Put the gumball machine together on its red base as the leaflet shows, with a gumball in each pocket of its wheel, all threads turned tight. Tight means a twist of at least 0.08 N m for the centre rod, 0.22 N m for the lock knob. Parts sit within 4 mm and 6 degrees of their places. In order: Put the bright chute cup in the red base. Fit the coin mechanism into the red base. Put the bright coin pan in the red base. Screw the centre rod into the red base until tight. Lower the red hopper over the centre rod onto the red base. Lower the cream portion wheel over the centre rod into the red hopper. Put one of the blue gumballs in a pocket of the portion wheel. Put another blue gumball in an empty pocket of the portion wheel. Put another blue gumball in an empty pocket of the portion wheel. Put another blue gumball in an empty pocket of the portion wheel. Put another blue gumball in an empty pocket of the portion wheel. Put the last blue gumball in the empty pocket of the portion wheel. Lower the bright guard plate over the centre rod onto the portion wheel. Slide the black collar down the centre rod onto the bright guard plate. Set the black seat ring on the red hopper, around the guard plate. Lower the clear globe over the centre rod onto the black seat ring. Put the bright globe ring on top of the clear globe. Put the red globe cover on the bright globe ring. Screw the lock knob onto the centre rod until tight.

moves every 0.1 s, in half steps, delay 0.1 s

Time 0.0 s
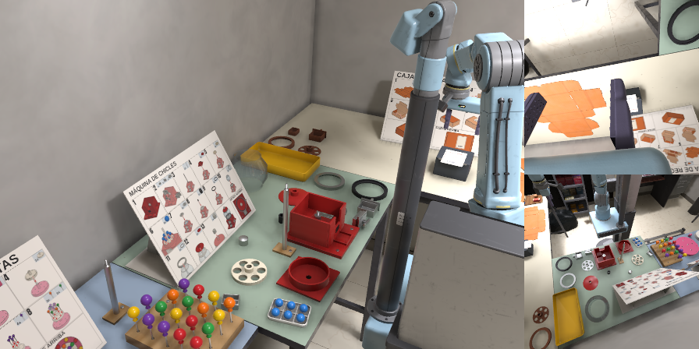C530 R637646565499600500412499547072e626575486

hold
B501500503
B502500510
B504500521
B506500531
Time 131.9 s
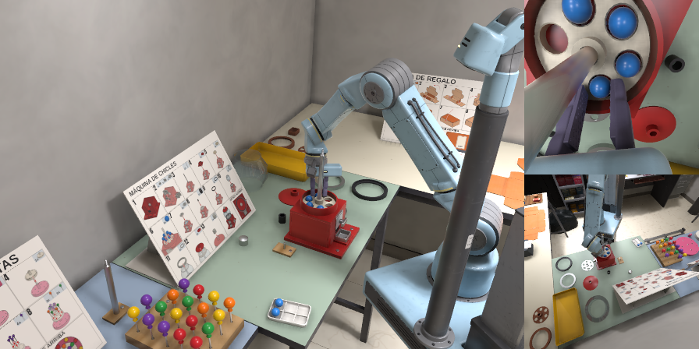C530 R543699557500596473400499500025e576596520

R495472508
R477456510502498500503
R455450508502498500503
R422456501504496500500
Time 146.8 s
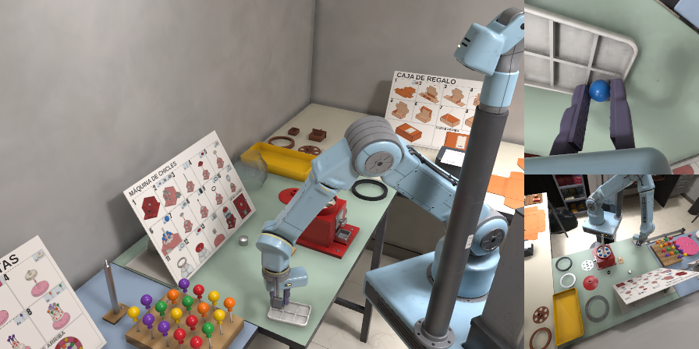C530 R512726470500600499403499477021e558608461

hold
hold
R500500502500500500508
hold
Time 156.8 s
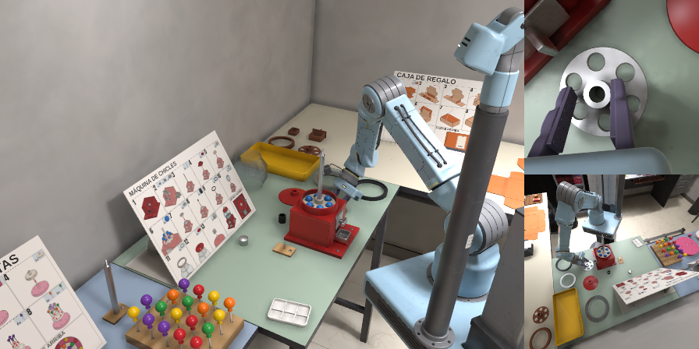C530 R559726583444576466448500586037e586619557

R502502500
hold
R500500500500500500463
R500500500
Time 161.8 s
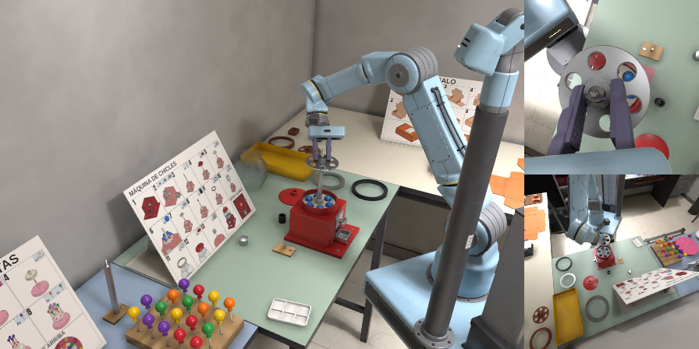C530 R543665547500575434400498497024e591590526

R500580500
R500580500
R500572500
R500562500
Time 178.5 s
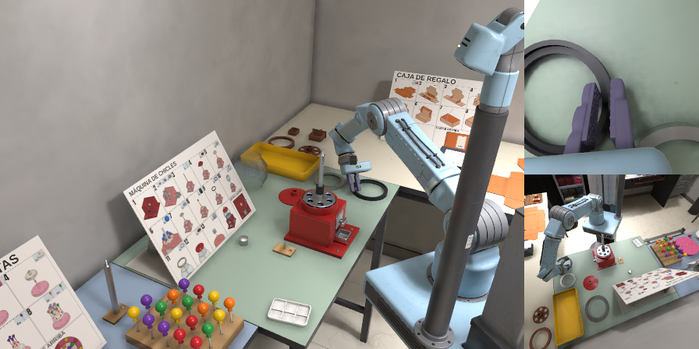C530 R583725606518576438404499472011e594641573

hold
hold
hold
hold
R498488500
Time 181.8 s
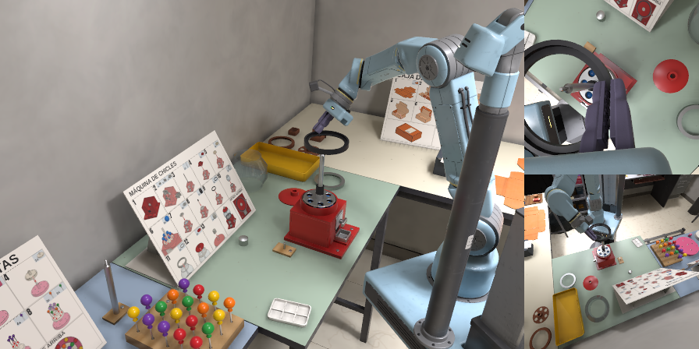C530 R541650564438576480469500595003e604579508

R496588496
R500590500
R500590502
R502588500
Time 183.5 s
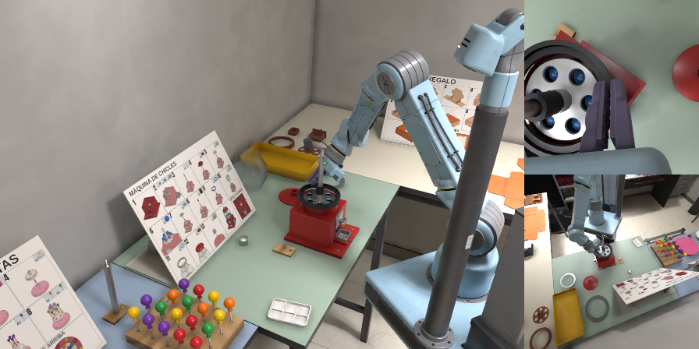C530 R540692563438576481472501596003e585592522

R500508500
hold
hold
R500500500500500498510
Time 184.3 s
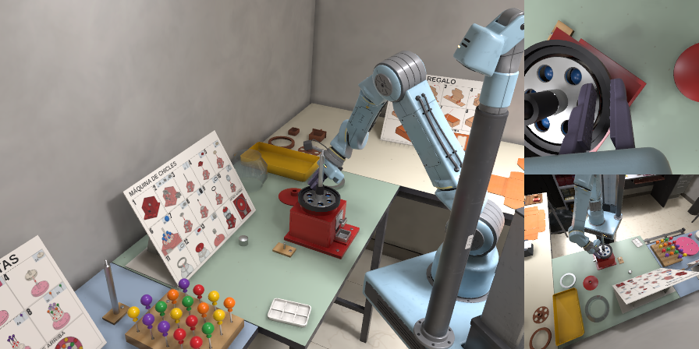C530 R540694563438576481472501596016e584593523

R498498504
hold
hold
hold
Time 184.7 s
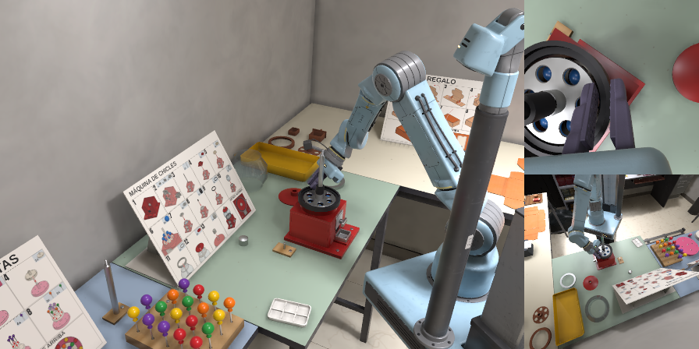C530 R539694564438576481472501596014e584593523

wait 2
R510488505
R517474513500502500505
R505466536504514502500
R489468557506528501500
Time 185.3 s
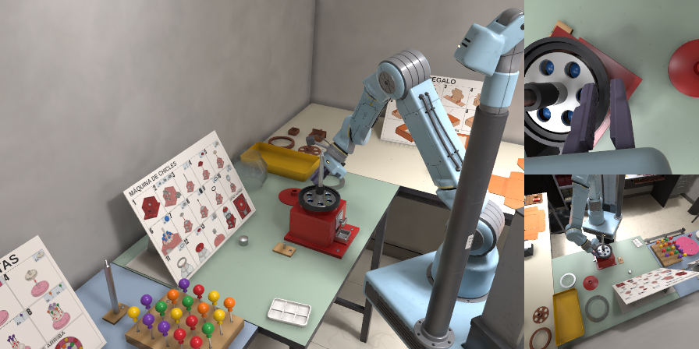C530 R542690566437576482474501597017e586592522

R476474566506536501500
R470478567508536501500
R462486566510536499500
R458492566508536499500
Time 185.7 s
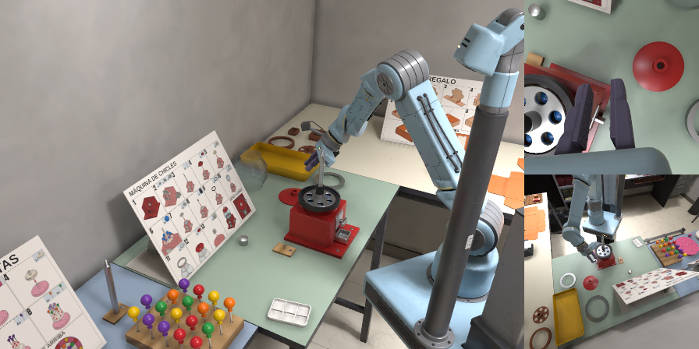C530 R536685581435576503500495600019e585592521

R455498562508536499500e453526490
R453500564510536499500
R453502562510536497500
R455502562508536497500
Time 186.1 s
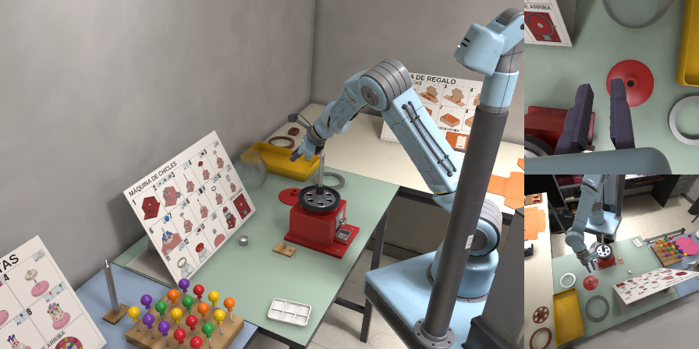C530 R526684595439576524526490596019e575597519

R453502560508536497500
R455502560508536497500
R455506562508536495500
R455510560508536495500
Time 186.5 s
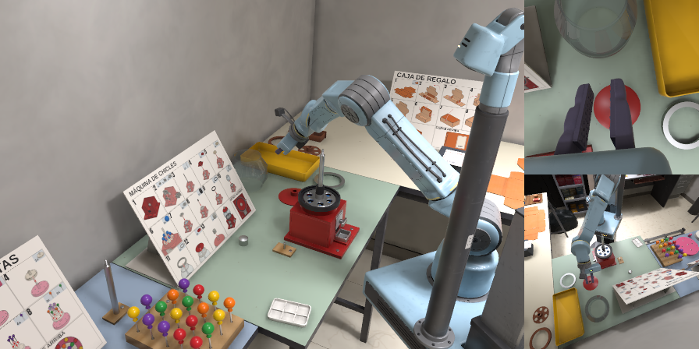C530 R517684608451576543551485585019e564606518

R455516560508536495500
R457520558508536495500
R459524558507536493500
R461528554507536493500
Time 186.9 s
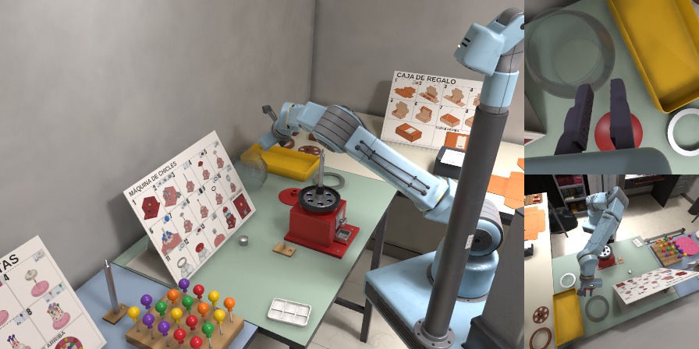C530 R508688622468575558571479567019e549625517

R468528545506530495500
R475524534506524495500
R488514519
R495508507502504498500
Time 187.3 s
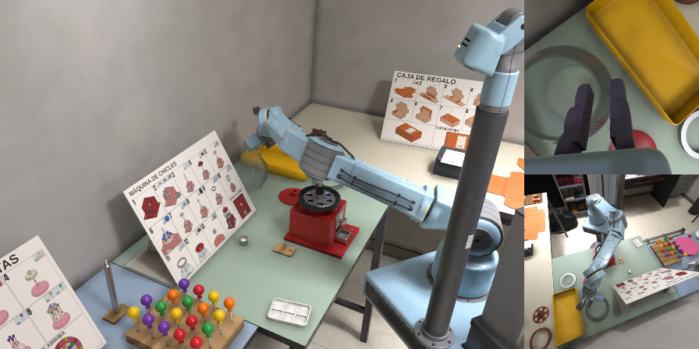C530 R501693631484574565582474550019e541648522

hold
R500502500500500500500
hold
hold
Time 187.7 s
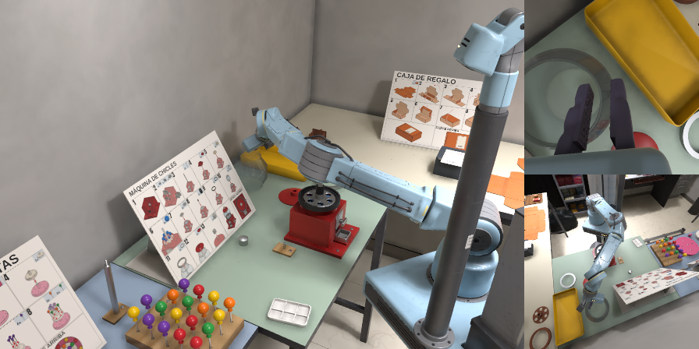C530 R501693631484574566583474549019e541650523

R498514496
R497526494
R497534494
R500534498
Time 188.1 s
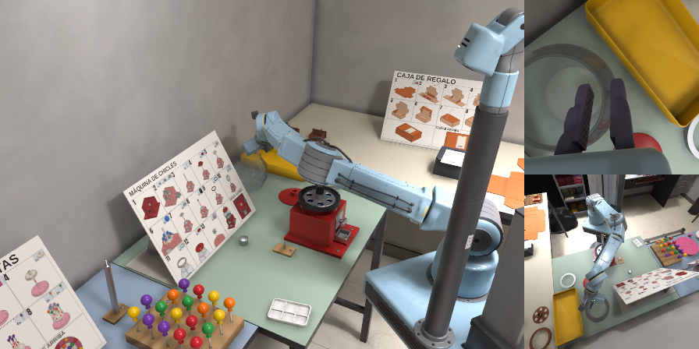C530 R501697630484574566583473549019e540652522

R498526500
R498518498
R498508498
hold
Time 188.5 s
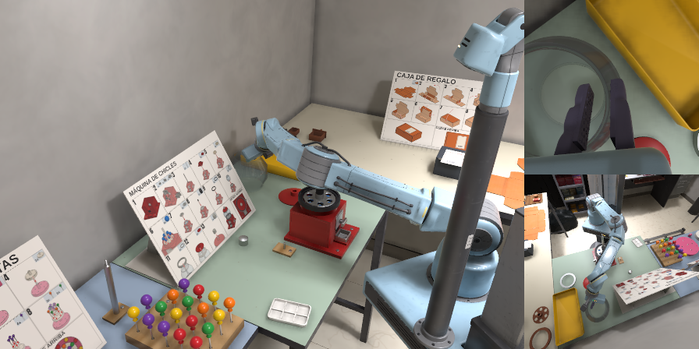C530 R500702630484574566583473549019e540655522

hold
R500500500500500500481
hold
hold
hold
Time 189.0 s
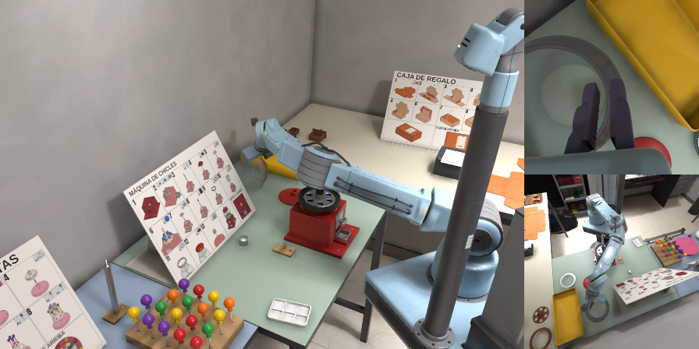C530 R500702630484574566583473549007e540655522

hold
hold
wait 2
R500488500
R500476500
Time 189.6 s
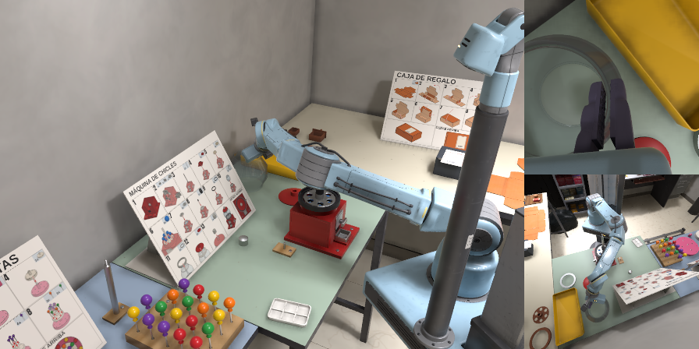C530 R500702630485574566583473549007e540655522

R500468500
R500472500
R500482500
hold
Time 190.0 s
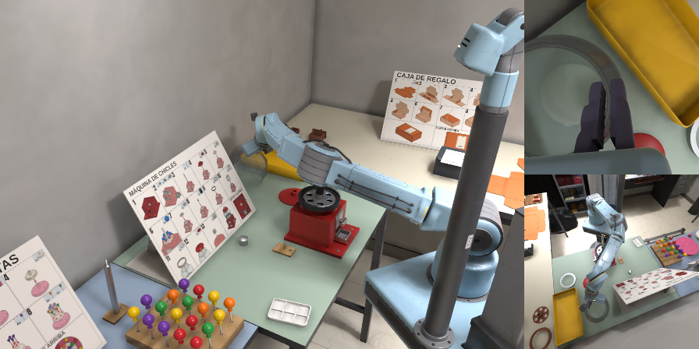C530 R500697630485574566583473549007e540652522

hold
hold
R511484489
R526468478500502502500
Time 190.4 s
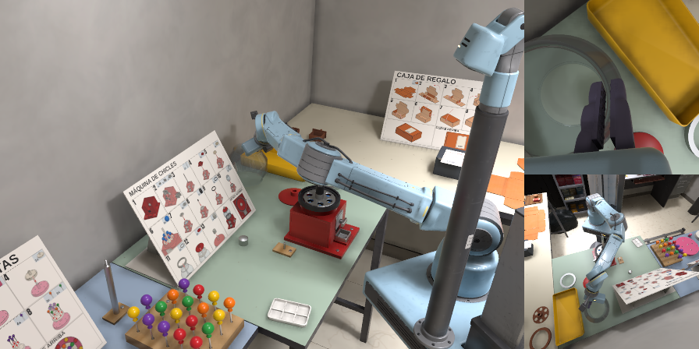C530 R501696630485574566583473549007e540652522

R543446462500504502500e497446448
R554432451498506500500
R563420442500508498500
R569416440500508498500
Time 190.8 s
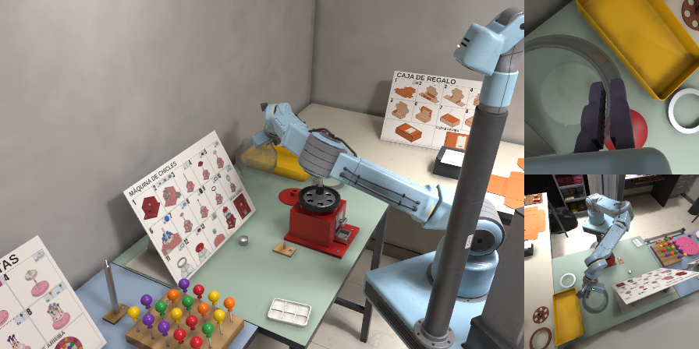C530 R511683621486574566584474547007e540640511

R571414440498508500500
R571414440498508500500
R571414440500508498500
R569414440500508498500
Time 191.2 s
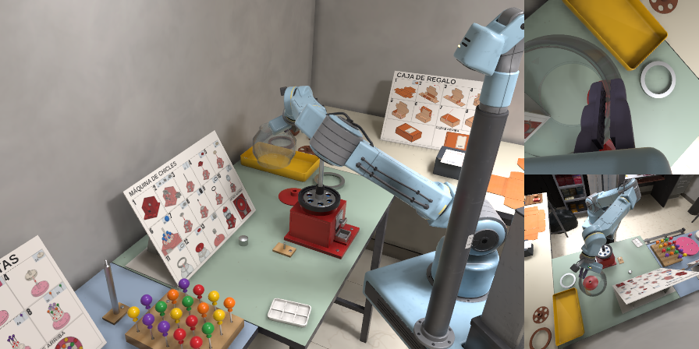C530 R526665607490574566586473543007e546622495

R569414440500508500500
R571414440500508500500
R571412438500508500500
R571412440500510500500
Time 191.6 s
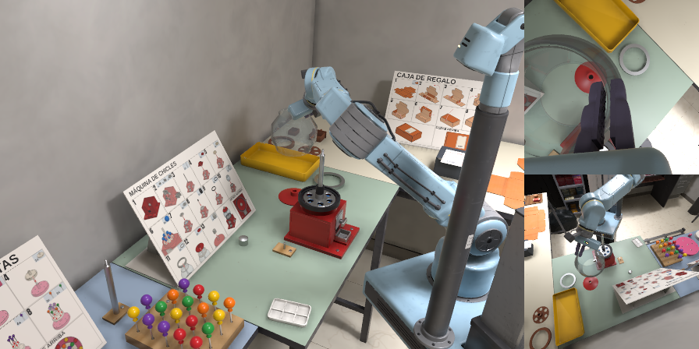C530 R541647594494574567588473539007e554609481

R571412440500510498500
R567416438500508498500
R564418428500508500500
R555428419500508500500
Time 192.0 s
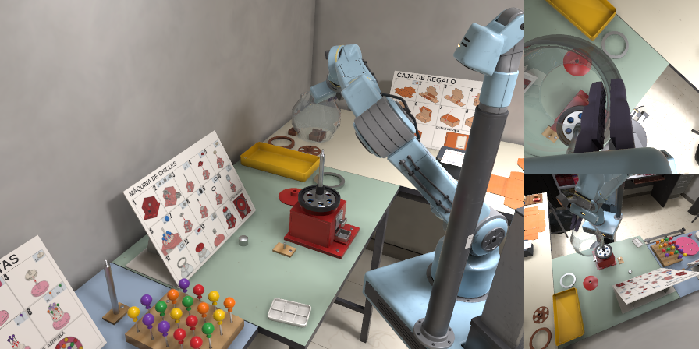C530 R557628580498574567590472534007e564601467

R530458403500508498500
R503494397500508498500e506536409
R485534417500508500500e491546424
R479566446500506500500e479552444
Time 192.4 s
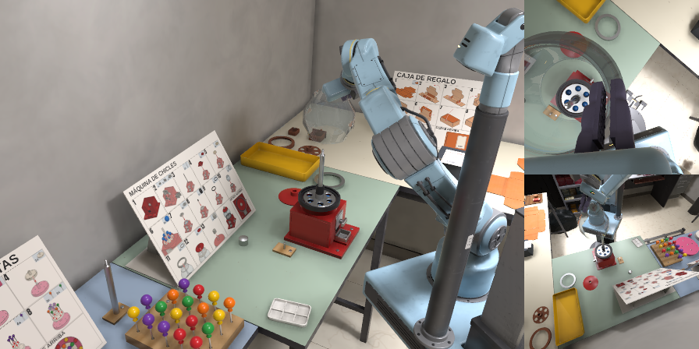C530 R561623560502574567591472529006e570603449

R484584475e465558467
R493588491e458560482
R500586498e467546489
R500588498e477534492
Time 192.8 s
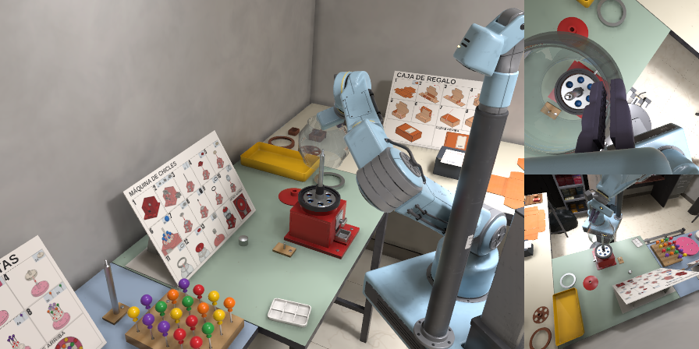C530 R559641555503574567592471527006e563615440

R500588498e483530493
R500584500e484528495
R500568498e486522499
R500550498e490514499
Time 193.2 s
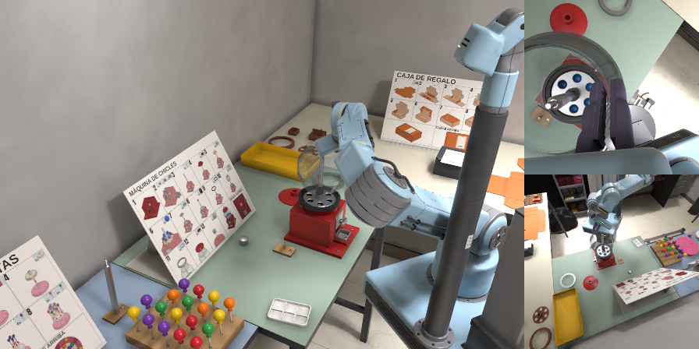C530 R559660555504574567592471527006e558623439

R502528498e496506500
hold
hold
hold
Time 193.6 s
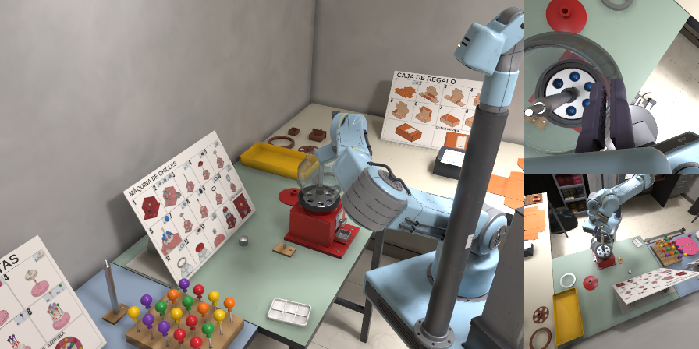C530 R559665554503574567592471527006e557625438

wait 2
R496506500498502500500
R494512501
R494516499498500498500
R498516498
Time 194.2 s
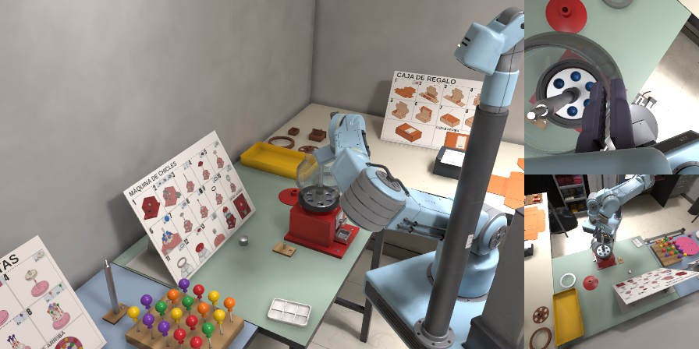C530 R558667555504575566592471527006e556626439

R500512500
R502510500
R502510500
hold
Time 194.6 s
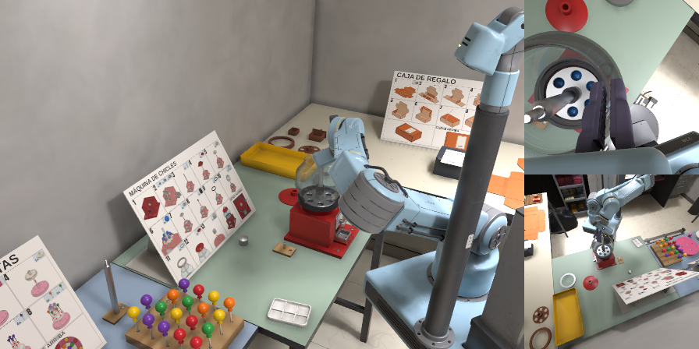C530 R558669554504575566592472527006e555626439

hold
R500506502
R500502502
hold
R500502500
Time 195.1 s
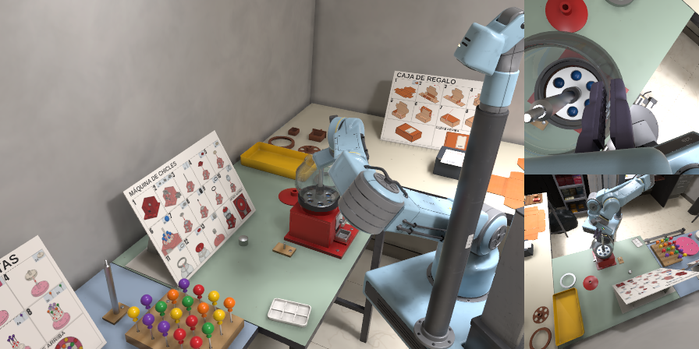C530 R558669554504575566592471527006e555626439

R500506500
R500510500
hold
hold
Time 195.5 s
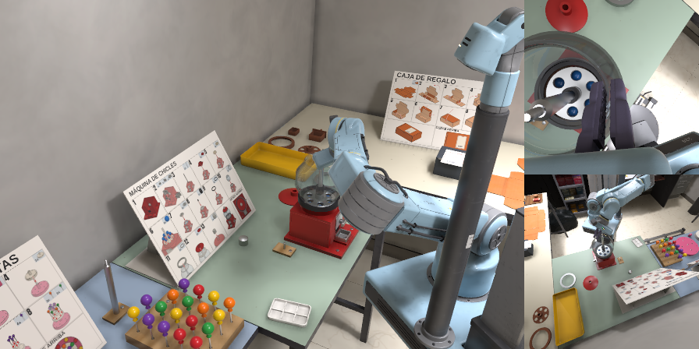C530 R558669554504575566592471527006e555627439

hold
R498506502
R498502500
R498502500
hold
R498508500
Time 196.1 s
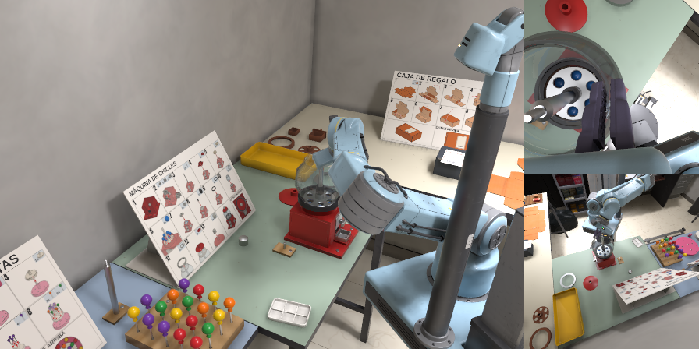C530 R558669554504575566592471527006e555627439

R498512500
hold
hold
R496504502
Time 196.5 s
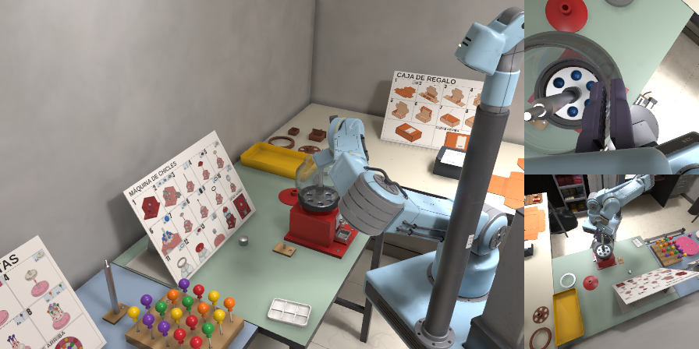C530 R558669554504575566592471527006e555627438

R498496500
R500492498
R502488496
R501492494
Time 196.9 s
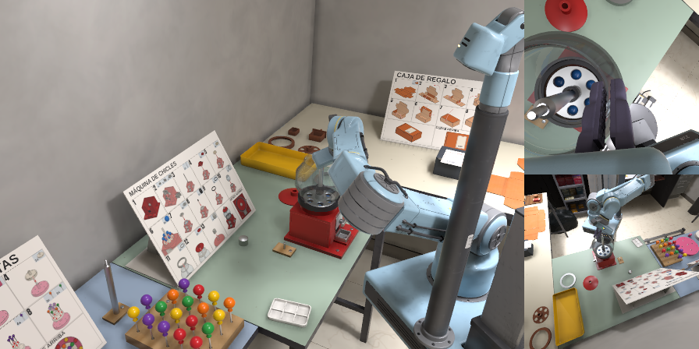C530 R558668554505575565592471527006e555627439

R503496494
hold
hold
hold
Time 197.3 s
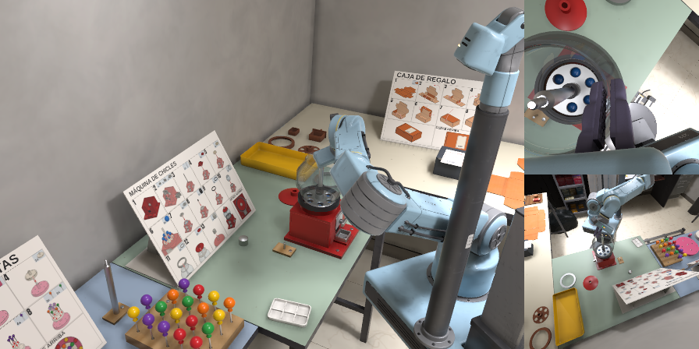C530 R558667553504575566592471527006e556626438

R498502498
R496504498
R496508498
R500510500
R502510500
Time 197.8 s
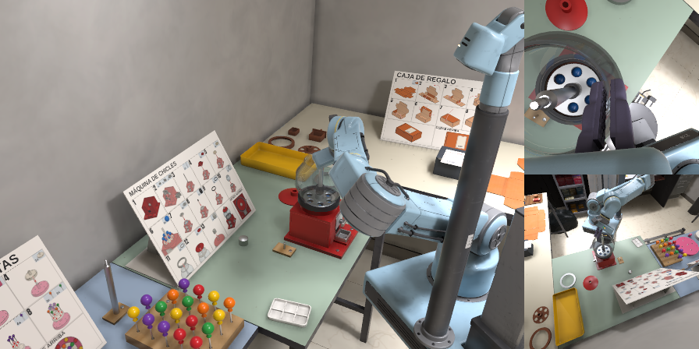C530 R558668553505575566592471527006e556627437

R500508500
R498506498
R498506498
hold
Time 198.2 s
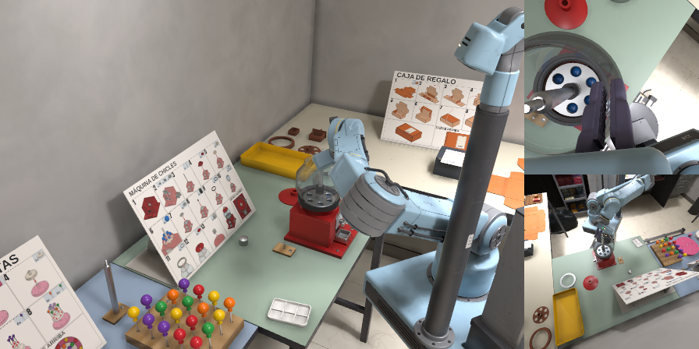C530 R558669553504576565592471527006e556627438

hold
R498502500
R498500500500500500510
hold
hold
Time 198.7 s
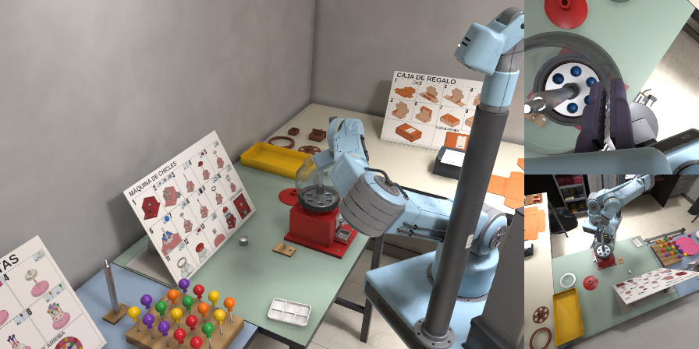C530 R558669553504576565592471527010e556627438

hold
hold
R502498500e506494497
R504498500e506492499
Re502496500
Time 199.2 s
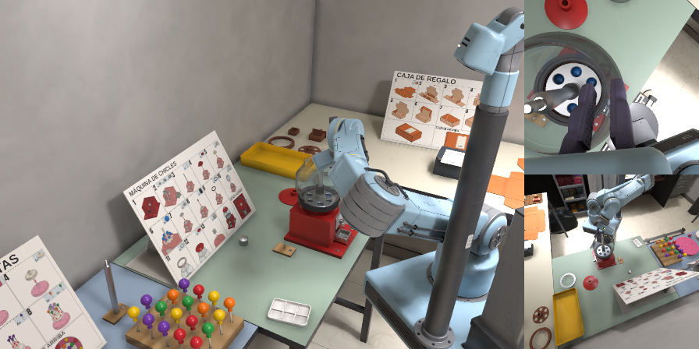C530 R558669553504576565592471527016e556627438

hold
hold
hold
Re492514499
Re484528499
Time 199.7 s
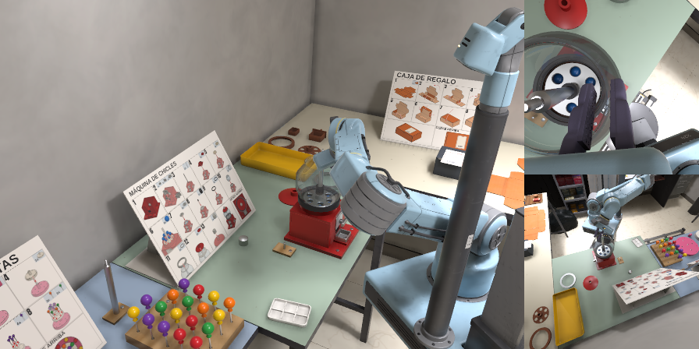C530 R558669553504576565592471527016e556626438

Re482534500
R500496496e486528497
R499484488
R498466480500498500508
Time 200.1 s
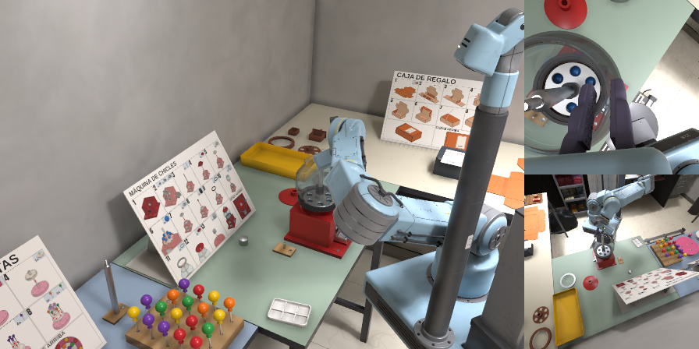C530 R558668552504576565592471527016e553633437

R498438482500494502500e517486486
R497412492500488502500e512480501
R499398512498484504500e520446520
R501392532498484504500e534412539
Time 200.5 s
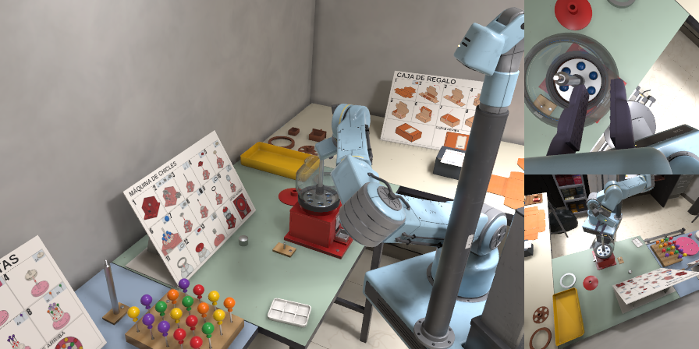C530 R558656549500576566591472532024e556630435

R505400558498482504500e535400561
R507420580499482506500e531406582
R509444600499482506500e529412600
R510466610498482504500e520430613
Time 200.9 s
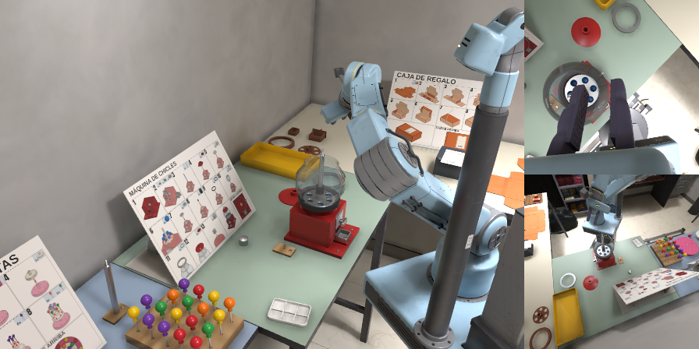C530 R558634561488576564586476544024e563610448

R510484614498482504500e520442619
R510496616499482506500e529448620
R512500611499482506500e535456619
R511500607498482504500e534468617
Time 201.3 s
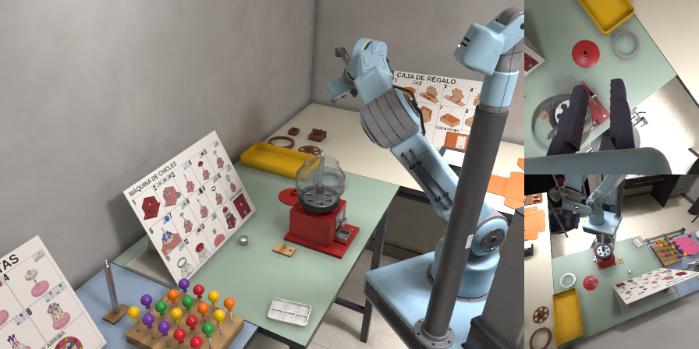C530 R561629586477577560580481556024e568596473

R509500600498484504500e534478611
R508502594498484504500e535484603
R508504590498484504500
R510510589498486504500
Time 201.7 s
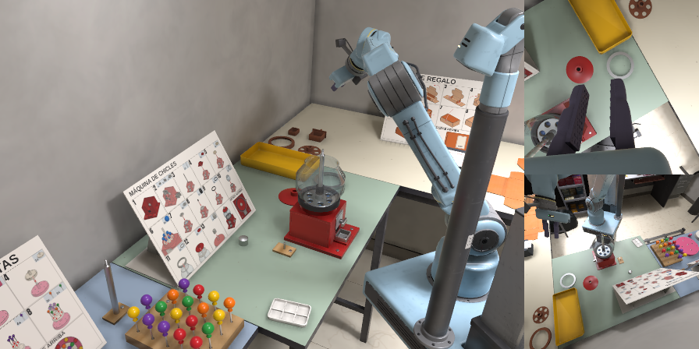C530 R563629608467577555573484566024e576590498

R508516588498486504500
R508532594496484504500
R508556596496482504500
R507582582496482504500
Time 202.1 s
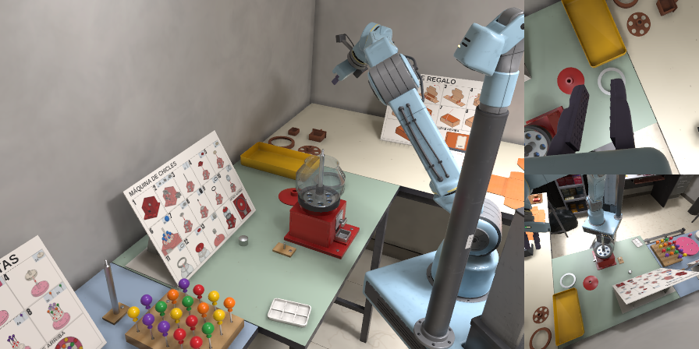C530 R565631628459576550566487574024e580594521

R503604560496482504500e503552584
R501616534496482504500e500546564
R499624516494482505500e498540550
R500622502494482505500e500536544
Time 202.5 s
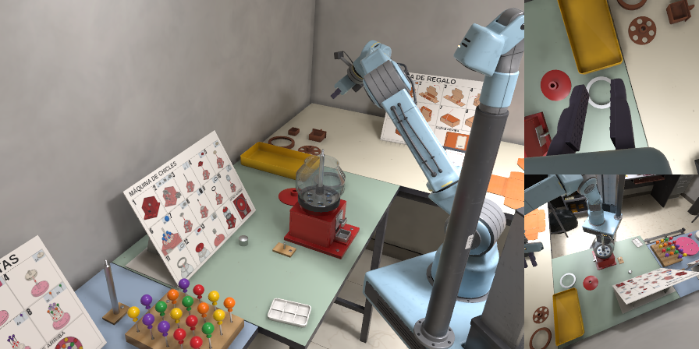C530 R566652641451576542555491583024e582605539

R498622498496482502500e500538542
R498620496496482502500e500544544
R500620496494482503500e502550548
R500622496494482503500e505556552
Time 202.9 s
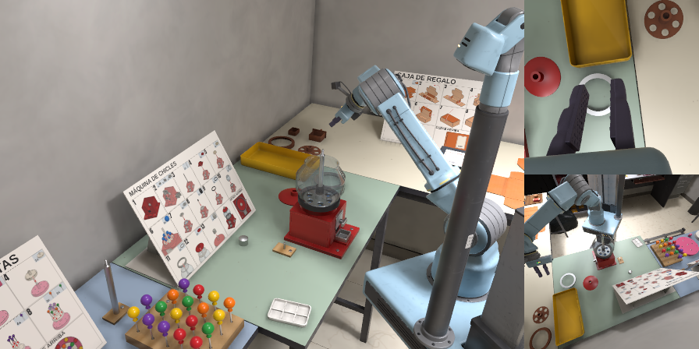C530 R566678641444576532543494590024e581613549

R498618496494482503500e504562550
R500612496496482502500e504564548
R500602498496484502500
R500582496496488502500
